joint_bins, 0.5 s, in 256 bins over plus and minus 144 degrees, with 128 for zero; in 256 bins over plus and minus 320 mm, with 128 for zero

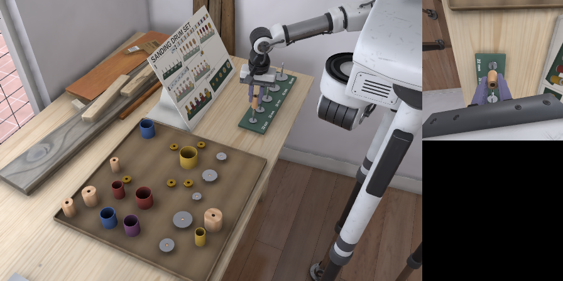R joints 98 105 -98 133 -84 75 -72, 534 -195 118, -1 0 -100, 97 25 -1, 21. Torso joints 618. Base. Camera 191 813 952, 32 -64 -70, -89 -46 1

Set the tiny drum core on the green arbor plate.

126 125 121 127 121 125 130 0 128 128 128 128
